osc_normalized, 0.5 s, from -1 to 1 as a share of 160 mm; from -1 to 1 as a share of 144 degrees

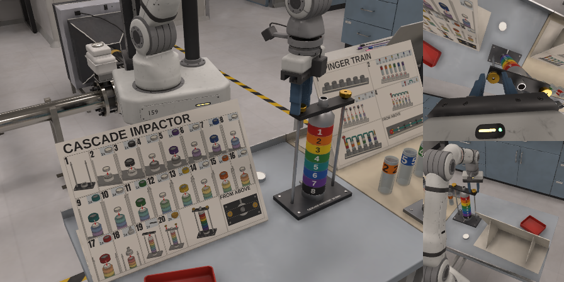R 568 225 283, 1 1 -100, -60 80 0, 37. Base. Camera 1304 -193 683, -83 24 -51, 30 95 -3

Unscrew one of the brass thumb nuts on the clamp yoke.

[-0.002, 0.001, 0.002, 0.000, 0.000, -0.002, 1.00, 0.000, 0.000, 0.000]
